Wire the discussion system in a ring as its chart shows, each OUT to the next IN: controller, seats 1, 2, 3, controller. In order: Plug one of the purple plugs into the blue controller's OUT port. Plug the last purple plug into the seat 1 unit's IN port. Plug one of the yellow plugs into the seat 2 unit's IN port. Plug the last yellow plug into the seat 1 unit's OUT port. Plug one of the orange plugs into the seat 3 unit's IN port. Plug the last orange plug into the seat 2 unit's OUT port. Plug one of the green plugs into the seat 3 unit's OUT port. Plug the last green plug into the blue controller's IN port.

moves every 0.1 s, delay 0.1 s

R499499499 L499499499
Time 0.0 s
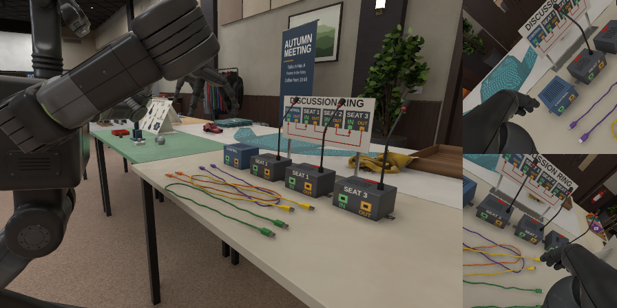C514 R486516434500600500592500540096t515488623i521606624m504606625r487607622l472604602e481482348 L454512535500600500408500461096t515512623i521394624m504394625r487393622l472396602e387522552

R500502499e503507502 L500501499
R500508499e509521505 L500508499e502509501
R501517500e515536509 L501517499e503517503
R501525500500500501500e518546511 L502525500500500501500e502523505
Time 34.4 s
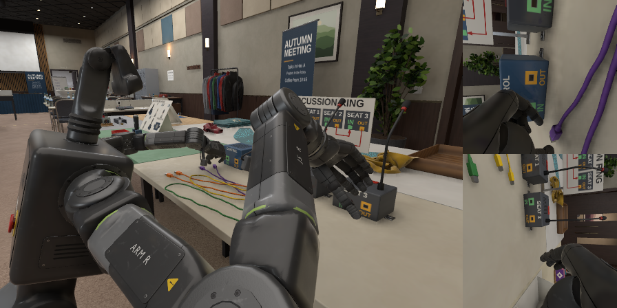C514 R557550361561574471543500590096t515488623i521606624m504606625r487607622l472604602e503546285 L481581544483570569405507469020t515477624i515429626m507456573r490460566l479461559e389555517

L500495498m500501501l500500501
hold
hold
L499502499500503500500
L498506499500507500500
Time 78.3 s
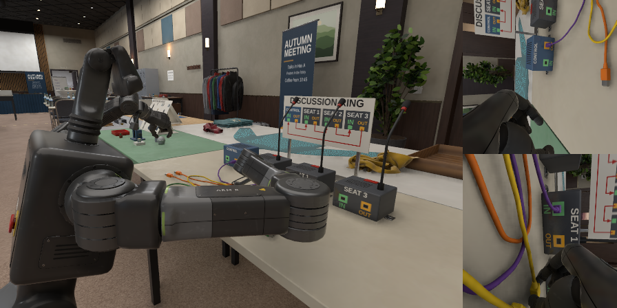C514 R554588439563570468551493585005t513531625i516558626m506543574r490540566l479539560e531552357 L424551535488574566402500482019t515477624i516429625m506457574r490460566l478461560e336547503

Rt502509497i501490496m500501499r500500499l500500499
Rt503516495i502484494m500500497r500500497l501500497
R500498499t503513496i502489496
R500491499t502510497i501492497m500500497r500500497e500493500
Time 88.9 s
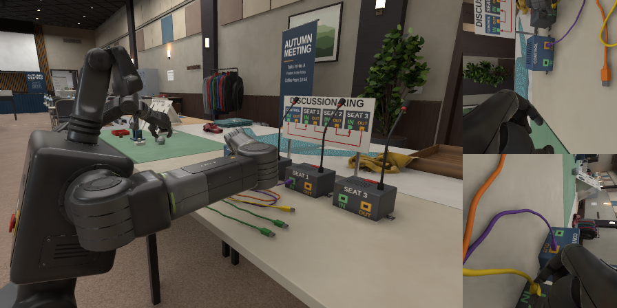C514 R516581511560569541441503581004t513532624i516556625m506546562r490544555l478542551e515544396 L424551535488574566402500482019t515477624i516429625m506457574r490460566l478461560e336547503

R502498496506502505500e505503493
R502498496506503505500
R502498497506502505500
R501499498505502504500
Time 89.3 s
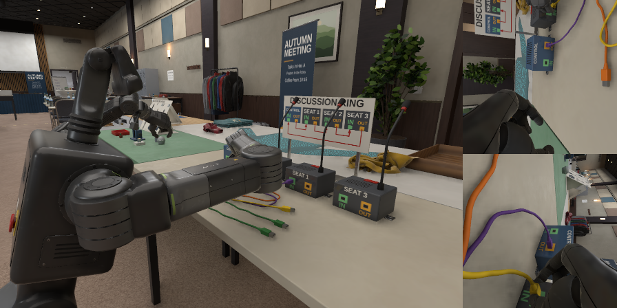C514 R516580510556570544443493582004t513532624i516556625m506546562r490544555l478542551e517545393 L424551535488574566402500482019t515477624i516429625m506457574r490460566l478461560e336546503

R501499498
hold
hold
hold
hold
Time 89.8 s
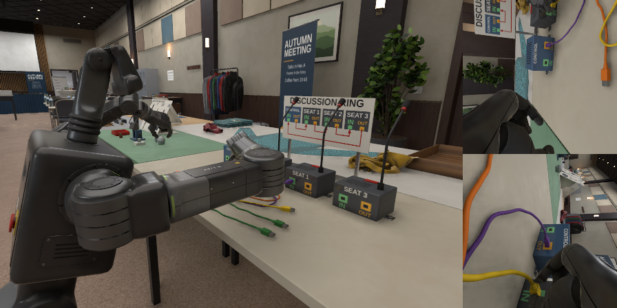C514 R517580510555570546444490583004t513532624i516556625m506546562r490544555l478542551e518546392 L424551535488574566402500482019t515477624i516429625m506457574r490460566l478461560e336546503

R501499500
R502500501501500501500
R503501502
R503501502
R503499502
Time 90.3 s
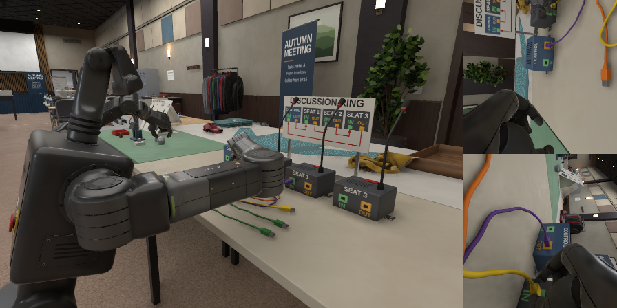C514 R518581511554570546445489582004t513532624i516556625m506546562r490544555l478542551e518547392 L424551535488574566402500482019t515477624i516429625m506457574r490460566l478461560e336546503

R503498502
R503498502
R504498501
Rt504517495i502486495m500499501
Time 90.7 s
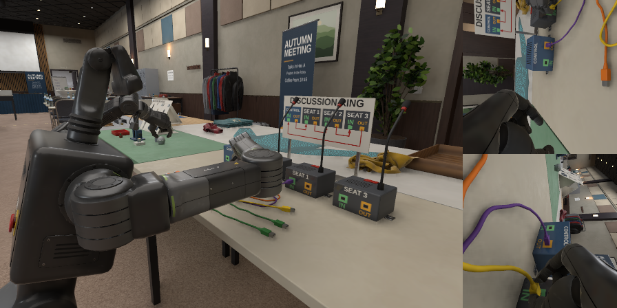C514 R518581512554570546444489582004t515532624i516556625m506546562r490544555l478542551e517547393 L424551535488574566402500482019t515477624i516429625m506457574r490460566l478461560e336546503

R503499500t503520493i503483493
Rt502522492i503480491
Rt502524490i505476489
Rt502527489i502473486
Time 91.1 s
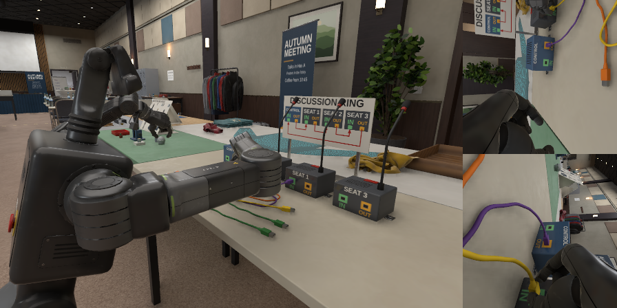C514 R519581512554570546444489582003t517533624i520557626m506545563r490544555l478542551e517547393 L424551535488574566402500482019t515477624i516429625m506457574r490460566l478461560e336546503

Rt504530487i496473485
Rt506528488
Ri505474486
R501498498502500501500t506529487
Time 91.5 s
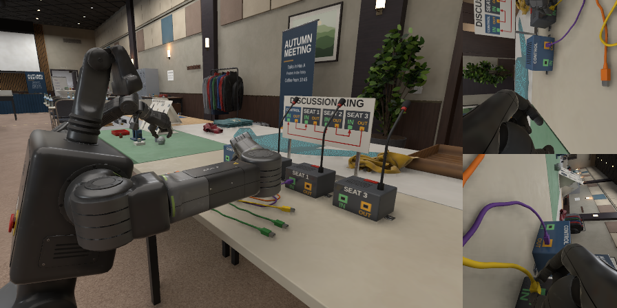C514 R519581512554570546444489582001t514534624i517555625m506545563r490544555l478542551e517547394 L424551535488575566402500482019t515477624i516429625m506457574r490460566l478461560e336546503

R502498498506500505500
R503498498508500507500
R504498499
R504499501
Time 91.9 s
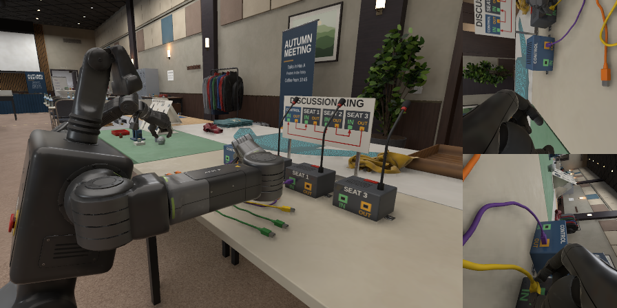C514 R519581512550570551445480581001t514534624i517556625m506545563r490544555l478542551e519550391 L424551535488574566402500482019t515477624i516429625m506457574r490460566l478461560e336546503

R504498502501500500500
hold
R505499501
hold
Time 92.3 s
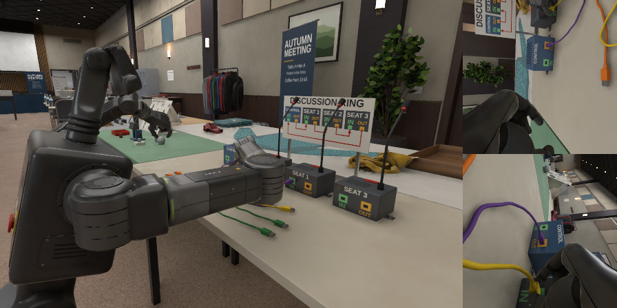C514 R519581513549570551445479581002t514533624i517556625m506545563r490544555l478542551e518551391 L423551535488574566402500482019t515477624i516429625m506457574r490460566l478461560e336546503

hold
hold
R504498501
R506498501500500500500t507534484i506468482
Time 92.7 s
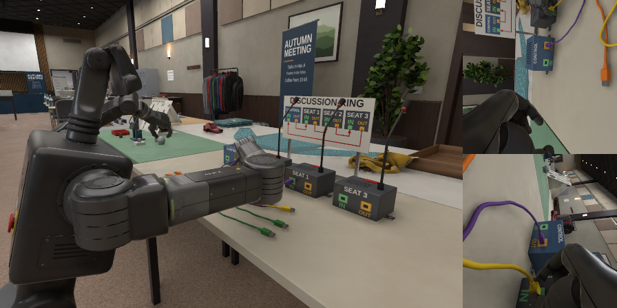C514 R520581513549570552445479581002t514533624i517556625m506545563r490544555l478542551e518551392 L424551535488574566402500482019t515477624i516429625m506457574r490460566l478461560e336546503

R508498503t507535483i506467481
R510499504
R512499505
R513499505t505535483i507466480
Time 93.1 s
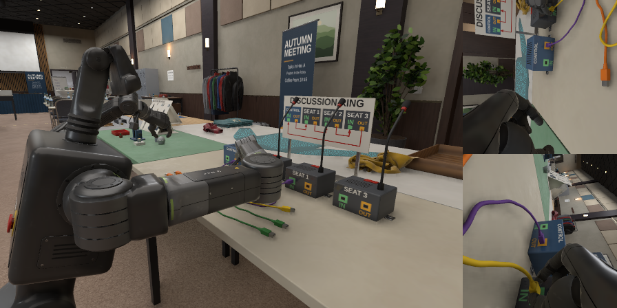C514 R520581513548571551445479581002t515533624i517556625m506545563r490544555l478542551e518551392 L423551535488574566402500482019t515477624i516429625m506457574r490460566l478461560e336546503

R513499505
hold
R508500502
R505500500
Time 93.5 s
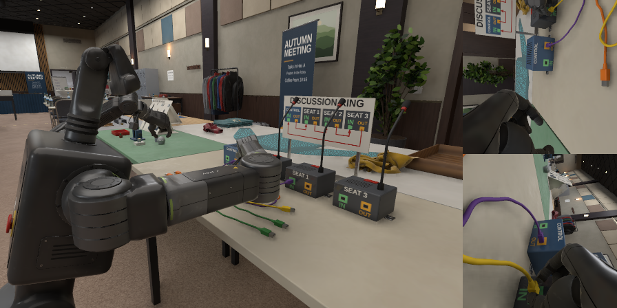C514 R521580514548571551445479581003t517533624i517556625m506545563r490544555l478542551e517551393 L423551535488574566402500482019t515477624i516429625m506457574r490460566l478461560e336546503

hold
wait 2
Rt503528489i505473487
Rt501510497i502490496
Rt500499500i500501500
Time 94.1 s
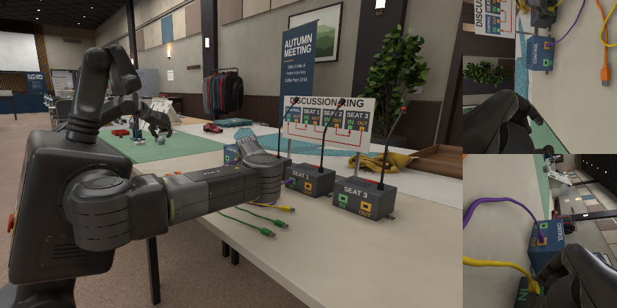C514 R521581514549571551445479581003t516533624i516556625m506545563r490544555l478542551e517551393 L424551535488574566402500482019t515477624i516429625m506457574r490460566l478461560e336546503

Rt500499500
Rt499498500i499501500
Rt500498500i500501500
R500498498t500495500i499507500m500500502r500499501l500499501
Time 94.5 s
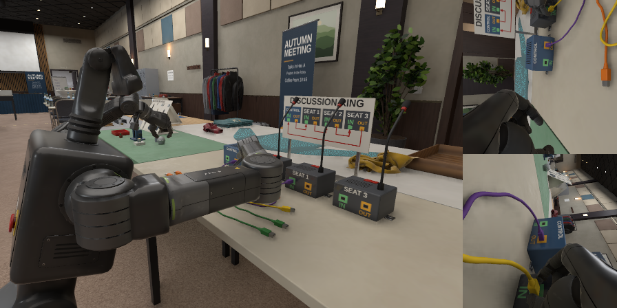C514 R522581515549570551445479581006t516530624i517558625m506545563r490544555l478542551e517551393 L424551536488575566402500482019t515477624i516429625m506457574r490460566l478461560e336546503

Rt499494500i498510500r500497503l501497503
Rt499497500i498511499m500499507r500498504l500499504
Ri498510500m500499504r500498507l501499503
Ri498508500m500499507r500499506l501500506
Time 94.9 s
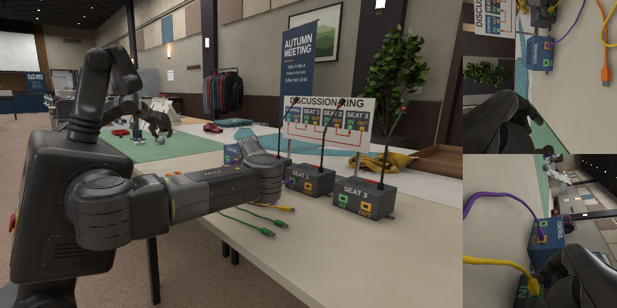C514 R522581514549570551445479581015t515525624i515566624m506544567r490541559l478540554e517551393 L424551535488574566402500482019t515477624i516429625m506457574r490460566l478461560e336546503

Rt500501500m500500505
Ri499505501m500500505r500501503
Rr500500502l500500502
Ri499503501r500500502
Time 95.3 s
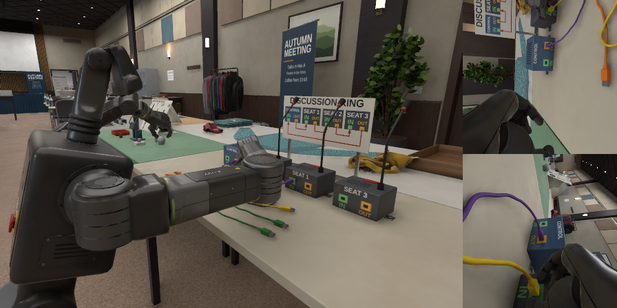C514 R522581514549570552445479581016t515526624i515570625m507543574r490540566l479539560e517551393 L424551535488574566402500482019t515477624i516429625m506457574r490460566l478461560e336546503

Ri499502501
Ri499501501
Ri499500501
hold
R501499499500500500500
R499500497499499499500i499500500
R497500495497497498500
R494500494496496496500i500499500
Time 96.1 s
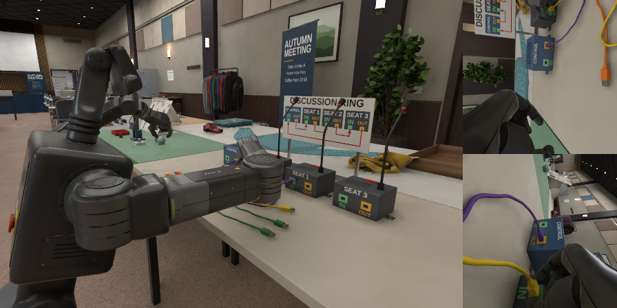C514 R522581514549570552444479581015t515526624i514569626m507543574r490540566l479539560e518551393 L424551535488574566402500482019t515477624i516429625m506457574r490460566l478461560e336546503

R492498493496496496500e500491500
R492498493496496496500i501498499
R492498493496496496500
R493499494496496496500
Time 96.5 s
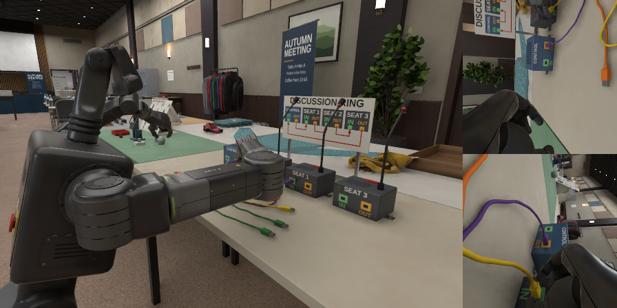C514 R519581512550571550439487578015t515526624i515568625m507543574r490540566l479539560e518547392 L424551535488574566402500482019t515477624i516429625m506457574r490460566l478461560e336546503

R494499494497497497500
R496499495498498498500
hold
hold
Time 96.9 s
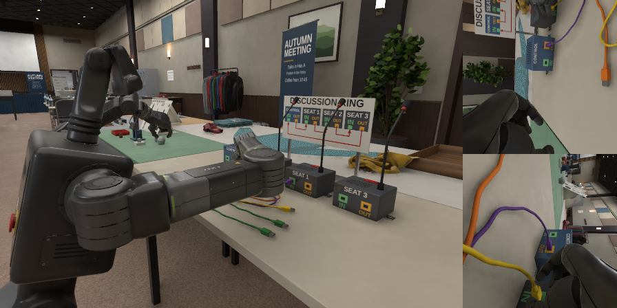C514 R517581510551570550436492576014t515526624i515567625m507544574r490540566l479539560e518546391 L424551535488574566402500482019t515477624i516429625m506457574r490460566l478461560e336546503

R500499499t500501500
Rt500504500i500497500
hold
Rt500504500
Rt500503500i500497500
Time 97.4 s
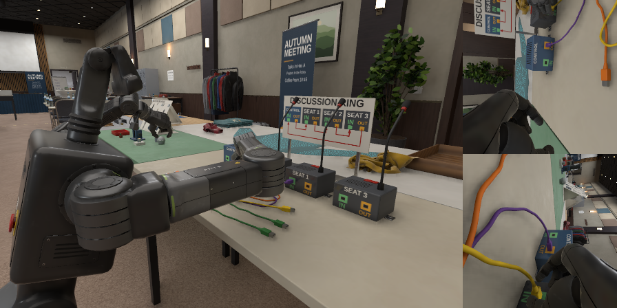C514 R517581510551570550436493576010t515529624i516565625m507544574r490540566l479539560e518546392 L424551535488574566402500482019t515477624i516429625m506457574r490460566l478461560e336546503

Rt500503500
Rt500503500i500497500
Rt499503500i500497500
Rt499503500i500497500
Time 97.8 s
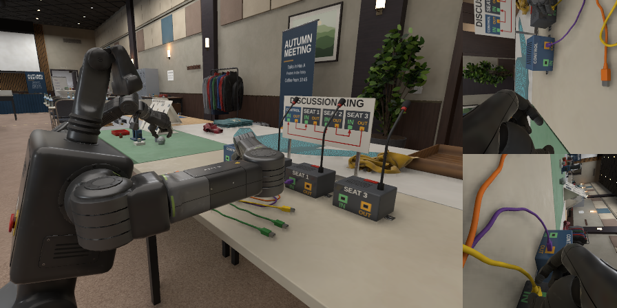C514 R517581510551570550436493576006t516532624i516563625m507544574r490540566l479539560e518546392 L424551535488574566402500482019t515477624i516429625m506457574r490460566l478461560e336546503

Rt499504500i500497500
Rt500499500i500497500
Ri500496500
Rt500501500i500499500
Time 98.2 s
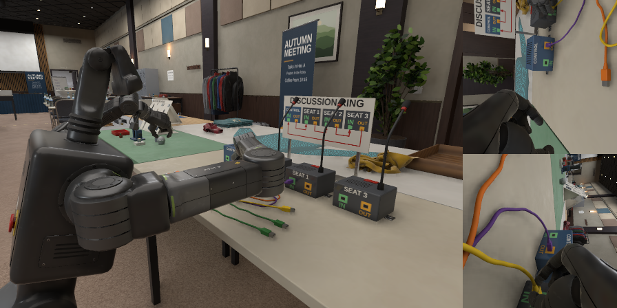C514 R517581510551570550436493576002t515534624i516560625m507544574r490540566l479539560e518546392 L424551535488574566402500482019t515477624i516429625m506457574r490460566l478461560e336546503

R501499499t501512497i502492497m500500499r500500499l500500499
R502499500t501509498i501495498m500500497r500500497l500500497
R503499501t500508498i501495498
R504499502i500494498m500500497r500500497
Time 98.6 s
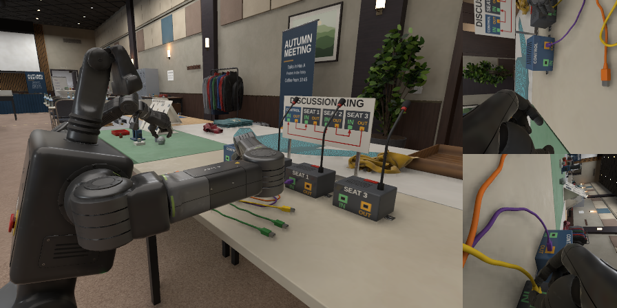C514 R517581510551571550436492576000t516536624i517557625m507544573r490540565l479539559e518546392 L424551535488574566402500482019t515477624i516429625m506457574r490460566l478461560e336546503

R506499503t500508498i501493498m500500497r500501498l500501498
R507499503t499510497i501492497r500501498
Rt499511496i501491497
Rt498512496i501490497
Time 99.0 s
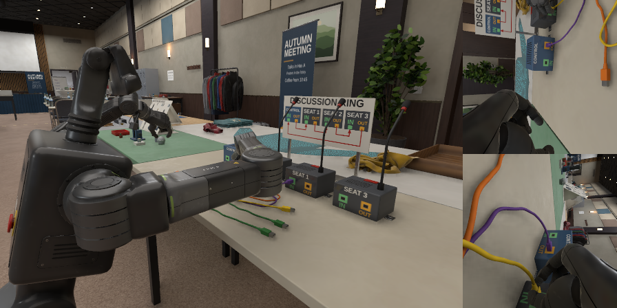C514 R518581511550571550435492576000t517536624i517557625m507544569r490541562l478540556e517547393 L423551535488574566402500482019t515477624i516429625m506457574r490460566l478461560e336546503

R505500500t498513495i501489496
R504499499t498511497i501490497
R503499499t499504499i500496499
Rt500499500i500501500
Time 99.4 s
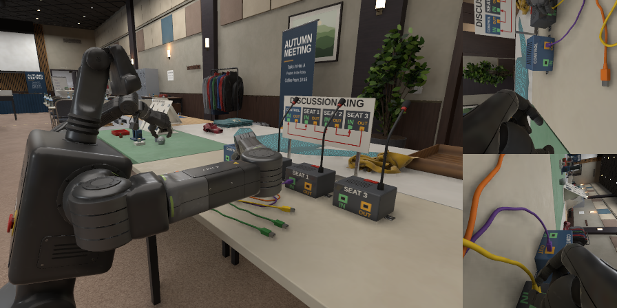C514 R517581511550571550435492576000t517536624i516557625m507544569r490541561l478540555e518547392 L424551535488574566402500482019t515477624i516429625m506457574r490460566l478461560e336546503

R504499499t500498500i500501500
Rt500498500i500502500
Rt500498500i500503500
Rt500494500i499506500m500500501r500500501
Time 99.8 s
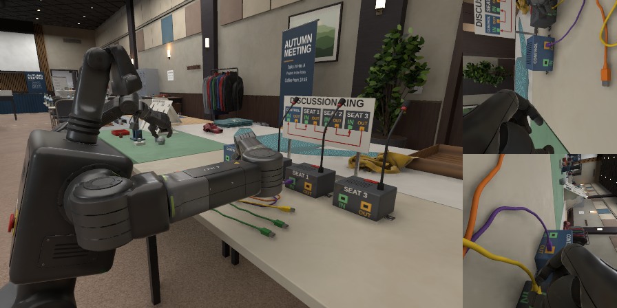C514 R518581511550571550435492576003t517533624i516559625m507544569r490541561l478540555e518547392 L424551535488574566402500482019t515477624i516429625m506457574r490460566l478461560e336546503

Rt499490500i499513500m500500502r500500502l500500502
Ri499513500r500499503l501499503
Ri499508500m500500502r500499503
Rt499498500i499501501m500500503r500500502l501499502
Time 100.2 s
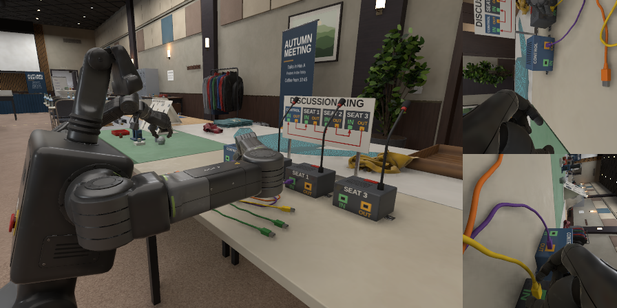C514 R519581511551571550436493576016t516525624i516570625m507544570r490541563l478540557e518547392 L424551535488574566402500482019t515477624i516429625m506457574r490460566l478461560e336546503

Rm500500503r500500502
R499498499l500500501
R499491498
R498483497
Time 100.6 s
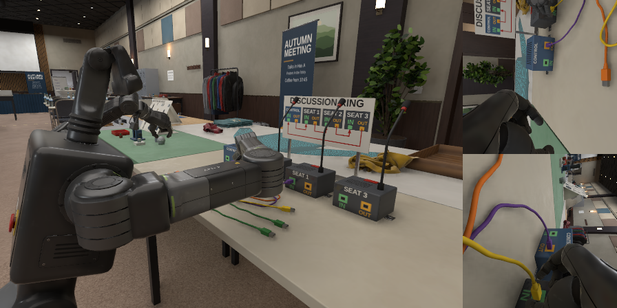C514 R519581511551570550436493576019t515523624i515571626m507543573r490540566l479539559e518547392 L424551535488574566402500482019t515477624i516429625m506457574r490460566l478461560e336546503

R497479497
R497481497
R498488498
hold
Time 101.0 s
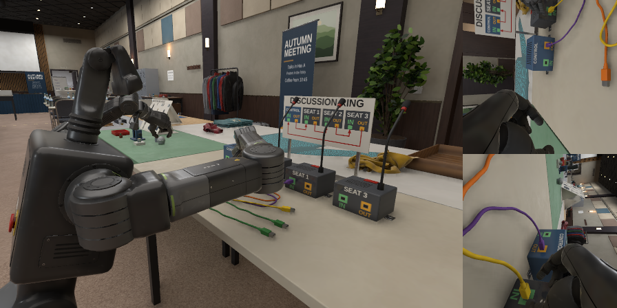C514 R518574511551570550436492576019t515523624i515571626m507543574r490540566l479539559e518543392 L424551535488574566402500482019t515477624i516429625m506457574r490460566l478461560e336546503

hold
R500498499t500502500i500496500
Rt500503500i501495499
Rt501511498i502487497m500500498r500500498l500500498
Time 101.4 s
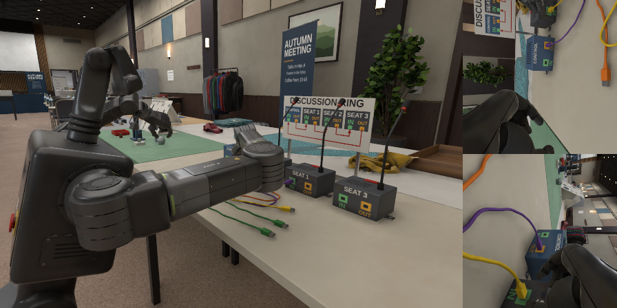C514 R518574511551570550436493576016t515525624i515568626m507543574r490540566l479539559e518543392 L424551535488574566402500482019t515477624i516429625m506457574r490460566l478461560e336546503

Rt500501500i500497500m499500501r499500500l500500501
R500500498t500506499i500493499m500500499r500500499l500500499
R499506498t499496501i499506501m500500502r500500501l500500501
R499513499m500500501
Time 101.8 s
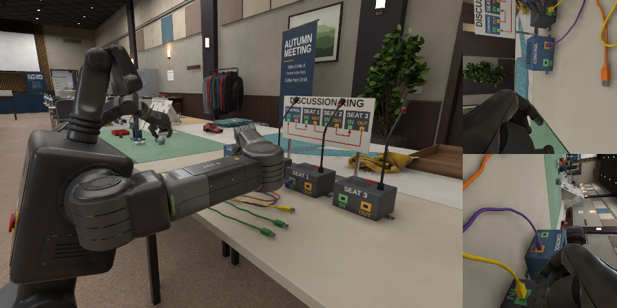C514 R518574511551570550436492576008t515530624i516562625m507543573r490540565l479539559e518544392 L424551535488574566402500482019t515477624i516429625m506457574r490460566l478461560e336546503

R498517499e500506501
R498516499
R499510499
hold
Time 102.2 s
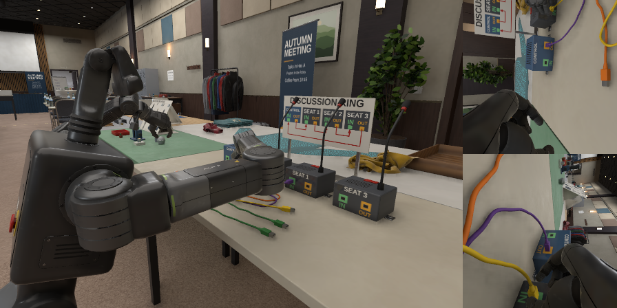C514 R517580511551570550436493576014t515526624i515567625m506543574r490540566l478539559e518546392 L424551535488575566402500482019t515477624i516429625m506457574r490460566l478461560e336547503

hold
Rt500503500i500499500
Rt500506500i500496500
hold
Rt500505500i500496500
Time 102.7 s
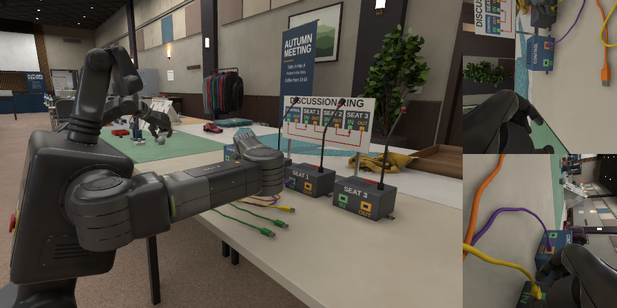C514 R517581511551570550436493576011t515529624i515566625m506543574r490540566l478539559e518546392 L424551535488574566402500482019t515477624i516429625m506457574r490460566l478461560e336547503

Rt500504500i500496500
Rt500504500i500496500
Rt500499500i500496500
Rt500499500i500496500
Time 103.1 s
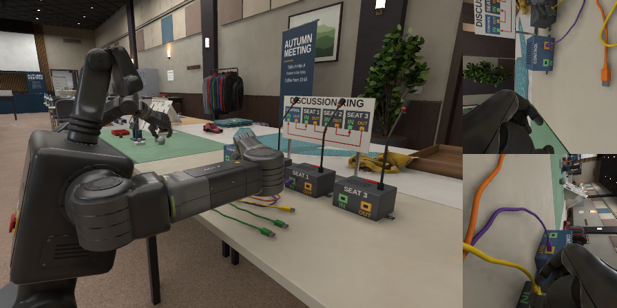C514 R517581511551570550436493576004t515534625i516561625m506543574r490540566l478539559e518546392 L424551535488574566402500482019t515477624i516429625m506457574r490460566l478461560e336547503

Ri501495500
Rt500502500i500499500
Rt501512496i502491496m500500499r500500499l501500499
Rt502520493i503485493m500500497r500500497l501500497
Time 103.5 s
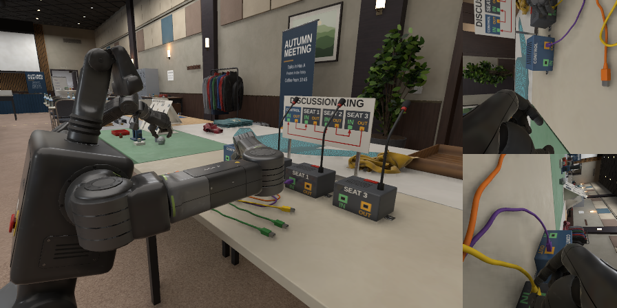C514 R517581511551570550436492576003t515533625i516558626m506543574r490540566l478539559e518546392 L424551535488574566402500482019t515477624i516429625m506457574r490460566l478461560e336547503

Rt502518494
R501499499t501516495i502486495m500500497r500500497
R502499500t500517493i502483493m500500497r500500497l501500497
R503499501t501521491i503479491m500500497
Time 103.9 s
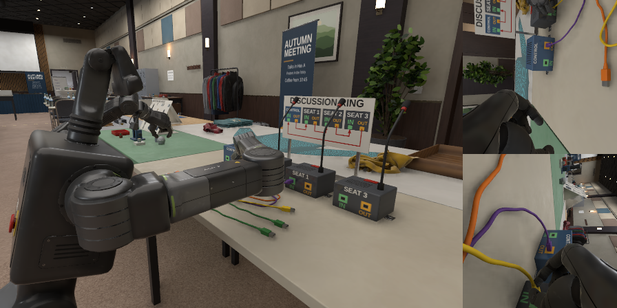C514 R517581511551570550436493576000t517538623i517556624m506543571r490540563l479539557e518546392 L424551535488574566402500482019t515477624i516429625m506457574r490460566l478461560e336547503

R505499501t501525489i504476488m500500497r500500497
R506499502t502527487i506473486m500500497r500500497l500500498
R508499503t502531484i506470483m500500497l500500498
R508499503500500499500t501532483i506468482m500500497r500501498l500501498
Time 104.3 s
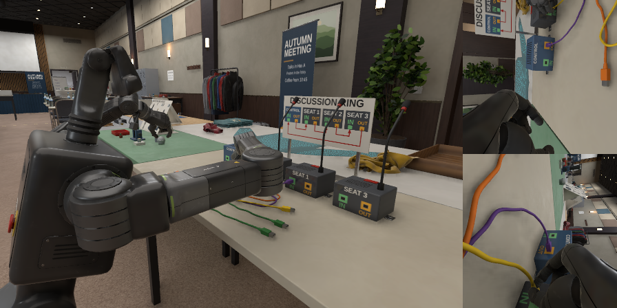C514 R517580511550571550435492576000t519539623i517555624m506544568r490540560l479539554e518546392 L423551535488574566402500482019t515477624i516429625m506457574r490460566l478461560e336547503

Rt501533482m500500497
R504500499r499501499l500501499
R502500497t501534482
R501500497t500525488i504479488m500500501r500500501l500500501
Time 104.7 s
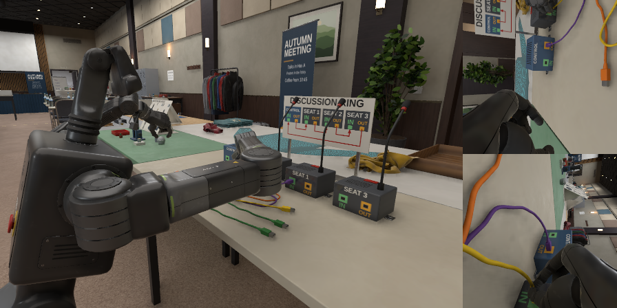C514 R518580511550571550435493576000t519539623i517552624m506544564r490541558l479540552e517546393 L424551535488574566402500482019t515477624i516429625m506457574r490460566l478461560e336547503

Rt498504498i501499498m500500504r500500504l500499503
Rt497487501i498515501m500500510r500502506l500499506
Rt497483501i498518501r500500507
Rt496481501i497518501
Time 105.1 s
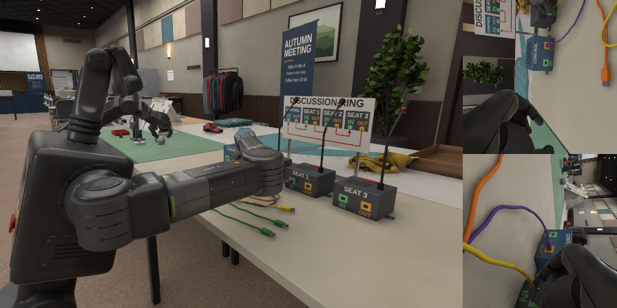C514 R518580511551570550435493576001t517535623i516560624m507543571r490541562l479539556e518546392 L424551535488574566402500482019t515477624i516429625m506457574r490460566l478461560e336547503

R500499499t498489501i499508501l500500502
Rt500497500i500501500
R499497498t500502500
R499491497i500498500l501500501
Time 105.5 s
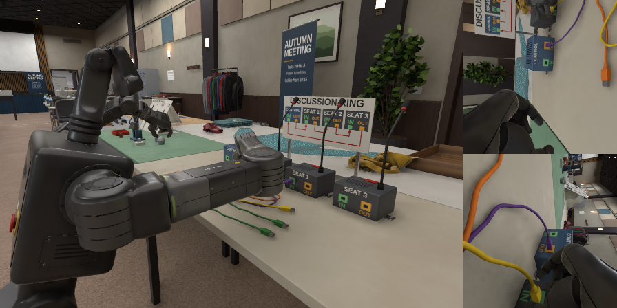C514 R518581511551570550435493576022t515521624i515572625m507544574r490540566l478539559e518546392 L424551535488574566402500482019t515477624i516429625m506457574r490460566l478461560e336547503

R499484497
R498479497
R498481497
R498488497
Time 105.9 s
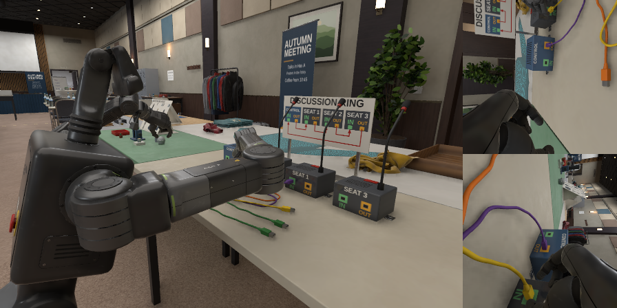C514 R518575511551570550435493576019t515523624i515571625m507544574r490540566l479539559e518544392 L424551535488574566402500482019t515477624i516429625m506457574r490460566l478461560e336547503

hold
hold
hold
R495487495500501500500
R488477490500503500500
